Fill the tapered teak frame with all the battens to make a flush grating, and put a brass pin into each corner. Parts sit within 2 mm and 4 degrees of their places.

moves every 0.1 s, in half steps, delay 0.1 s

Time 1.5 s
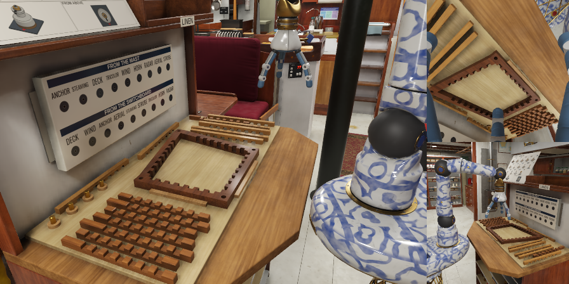C525 R554559481500600501495501400142t500418647i571541647m429541647e609489421

hold
R500494500
R500482500e500482500
R500468500e500466500
R500466500e500462500
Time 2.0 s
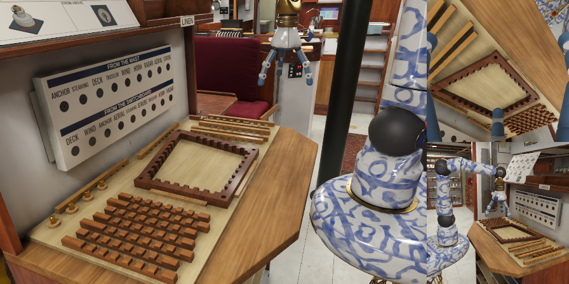C525 R554556481500600501495501400142t500418647i571541647m429541647e609488421

R500478500e500476500
hold
hold
hold
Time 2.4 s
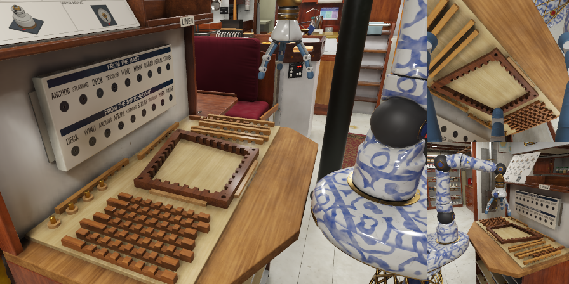C525 R554552481500600501495501400142t500418647i571541647m429541647e609483421

hold
B500500499
B503503491
B507508475
B513514457
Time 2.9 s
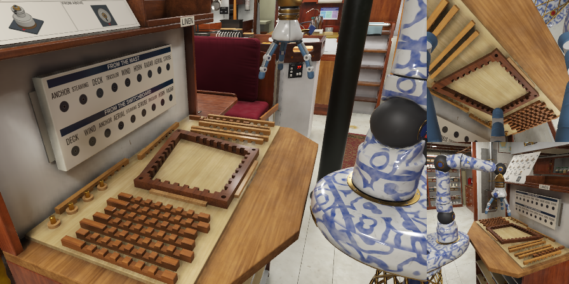C525 R555552482500600501493501400142t500418647i571541647m429541647e609483421

B517518443
B520520434
B521521430
B520520433
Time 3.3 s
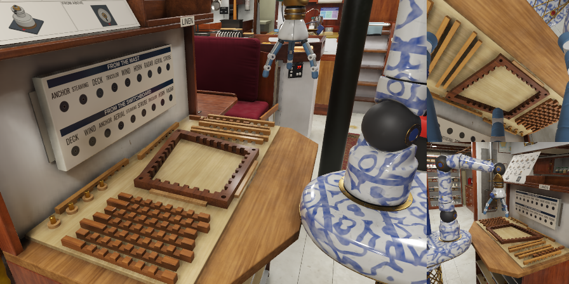C525 R560552484500600501477501403142t500418647i571541647m429541647e604483416

B517518441
B513514454
B508509472
B504504488
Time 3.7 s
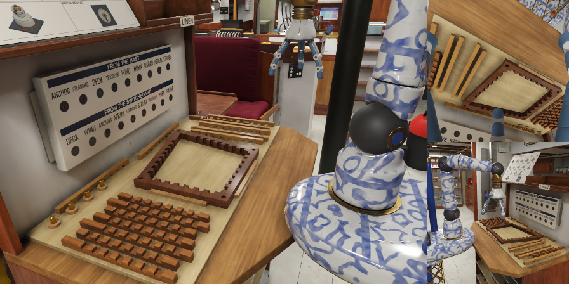C525 R566552486500600501462501408142t500418647i571541647m429541647e599483411

hold
hold
hold
hold
E510502
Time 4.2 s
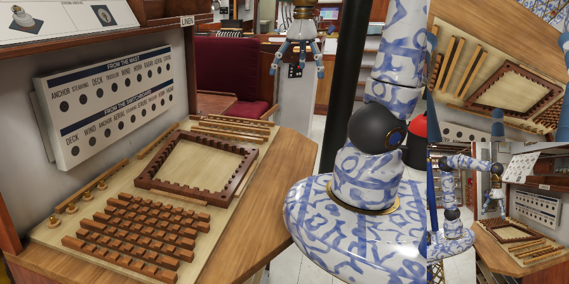C525 R567552486500600501461501408142t500418647i571541647m429541647e598483411

E529505
E545508
E543508
hold
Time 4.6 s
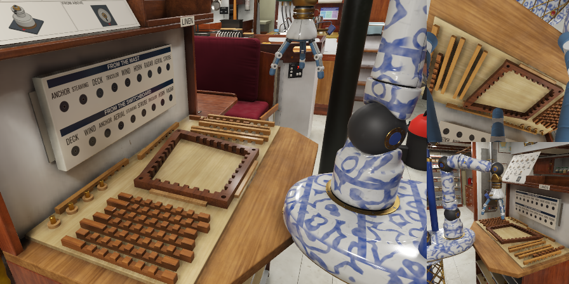C525 R567552486500600501461501408142t500418647i571541647m429541647e598483411

hold
hold
hold
hold
hold
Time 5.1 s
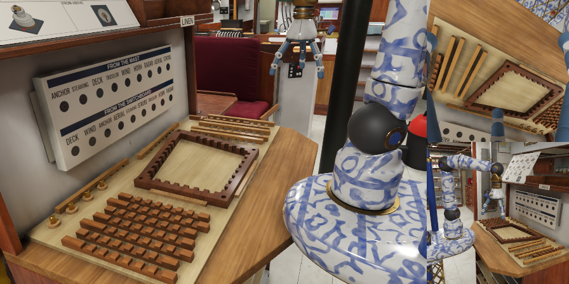C525 R567552486500600501461501408142t500418647i571541647m429541647e598483411

hold
R489500499500510500500
R476502497500522500500
R455504496500542500500e471498503
R440504494500558500500e478500514
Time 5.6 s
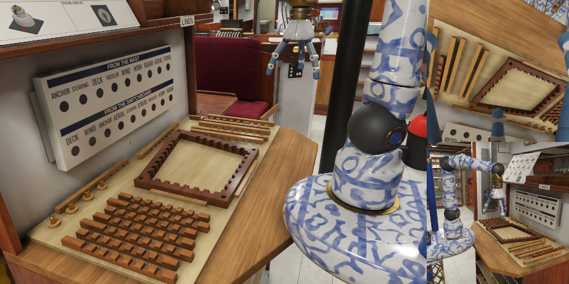C525 R563553486501600501451501413142t500418647i571541647m429541647e595482410

R428504493500568500500e488504526
R423506492499572498500e496506535
R423506492498574501500e499508543
R421506493498576501500e495510544
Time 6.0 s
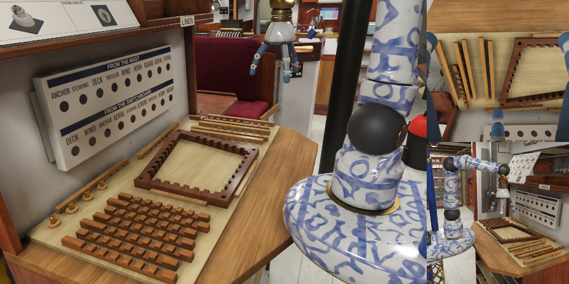C525 R549553484501600500416501446142t500418647i571541647m429541647e592483415

R421506491500576500500
R421506491500574500500
R420504492500574500500
R423504492500574500500
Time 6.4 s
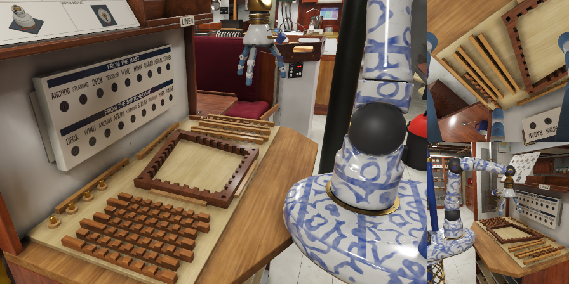C525 R532555482501600500400501497142t500418647i571541647m429541647e590485424

R425506492501572502500
R430506491501568502500
R448502494501552502500
R466502497500532500500
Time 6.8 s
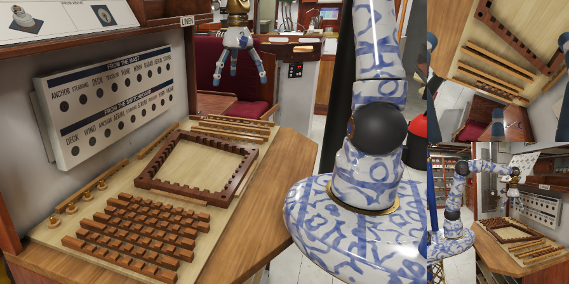C525 R517556481500600500410500545142t500418647i571541647m429541647e583489432

R483500499500516500500
R494500500
hold
hold
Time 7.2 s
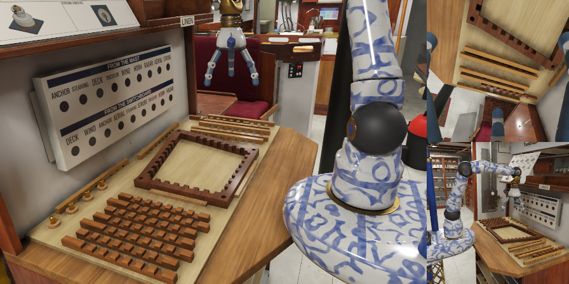C525 R514556481501600500416501554142t500418647i571541647m429541647e581490435

hold
hold
R501510492500498500500
R503522482499498498500
R506542466499496496500e499492483
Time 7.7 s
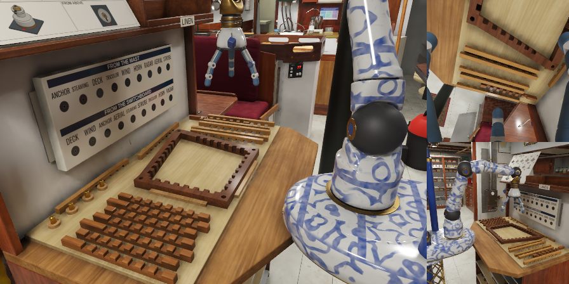C525 R514557480500600500415500553142t500418647i571541647m429541647e581490434

R508560454496494493500e497492481
R509574443496492493500e497494484
R512578440494492492500e498496491
R514580439494492492500
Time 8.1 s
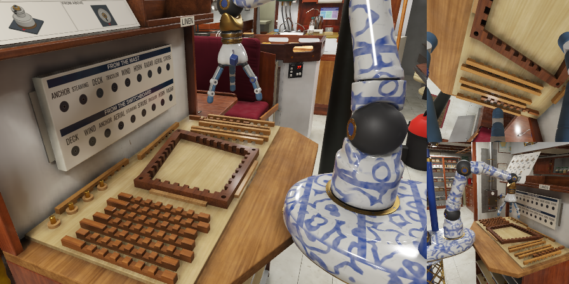C525 R516568471505600498414505550142t500418647i571541647m429541647e581488431

R511578438495490491500
R511580438496490493500
R511580438496492493500
R511578438495492491500e477512519
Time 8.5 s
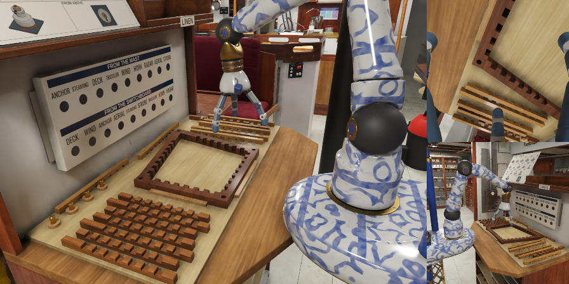C525 R518585459511599495411512544142t500418647i571541647m429541647e579489432

R511578441495492491500e471516525
R509580448496492493500e468520530
R506576461
R503562479499498498500
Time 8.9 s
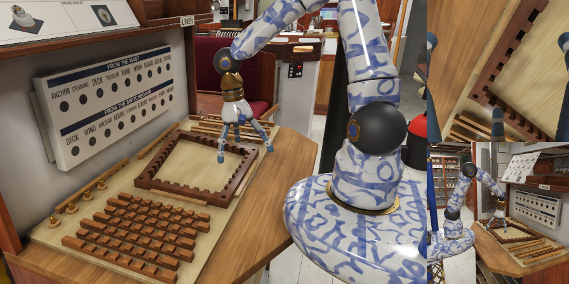C525 R520602446517598493410518539142t500418647i571541647m429541647e573492437

R502544493
R507522496
R515508496
R518500493
